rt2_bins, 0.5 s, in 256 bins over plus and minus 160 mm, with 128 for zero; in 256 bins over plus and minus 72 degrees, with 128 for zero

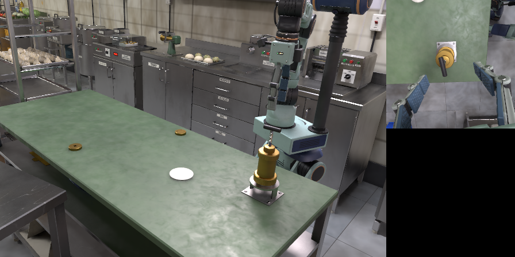R 387 363 328, 0 0 -100, -83 -56 0, 95. Base. Camera 1075 1136 644, -42 -82 -39, -90 44 4

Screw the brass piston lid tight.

0 121 121 134 127 127 142 80 128 128 128
